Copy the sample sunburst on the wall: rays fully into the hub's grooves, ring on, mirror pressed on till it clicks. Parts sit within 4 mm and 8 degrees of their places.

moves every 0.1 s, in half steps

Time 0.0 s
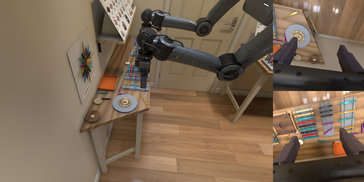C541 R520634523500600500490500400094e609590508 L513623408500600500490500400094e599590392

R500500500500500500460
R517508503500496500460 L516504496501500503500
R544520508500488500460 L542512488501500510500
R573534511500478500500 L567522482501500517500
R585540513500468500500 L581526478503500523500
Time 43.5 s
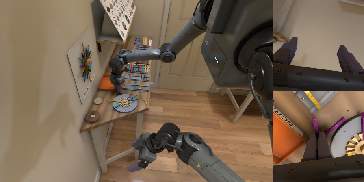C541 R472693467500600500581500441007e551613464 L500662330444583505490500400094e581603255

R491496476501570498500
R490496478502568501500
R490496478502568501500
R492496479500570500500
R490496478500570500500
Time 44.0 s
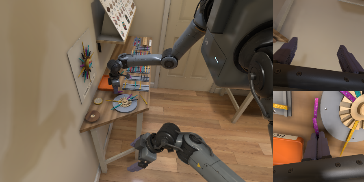C541 R469692460500600500519500402006e552617454 L500662330444583505490500400094e581603255

R489496475500568500500
R490496473502568501500
R489496475502564501500
R489496475500556500500
R490500478500540500500
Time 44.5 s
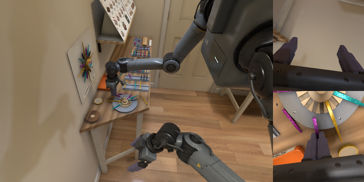C541 R467691453501600500461500408006e553619446 L500662330444583505490500400094e581603255

R492506482502526501500
R501508487502512501500
R508506491499504502500
R507504497
hold
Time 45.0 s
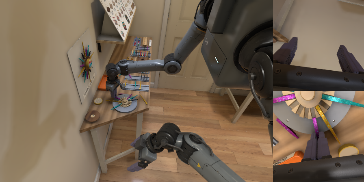C541 R467693451500600500453500412006e555620445 L500662330444583505490500400094e581603255

hold
hold
hold
R505502499
R509504496
R513508494
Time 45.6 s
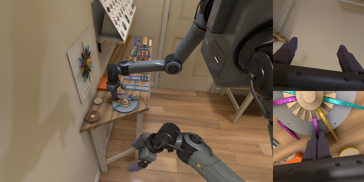C541 R468693450500600500453500412006e556620444 L500662330444583505490500400094e581603255

R514508492
R514508492
R511508493501500498510
R505506496501500498507
hold
